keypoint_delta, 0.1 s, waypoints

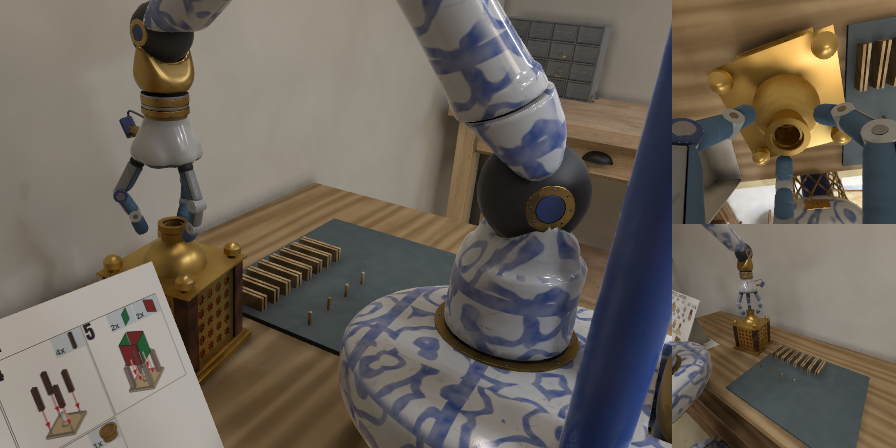R -206 332 758, 0 100 1, 94 0 33, 60, tips 0 -37 146, 33 20 147, -33 19 147. Base. Camera 542, 2 39 92, 100 -6 0

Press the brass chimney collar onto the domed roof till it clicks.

R499481501506500500498499496t500500499i500500500m501499500 B500501500
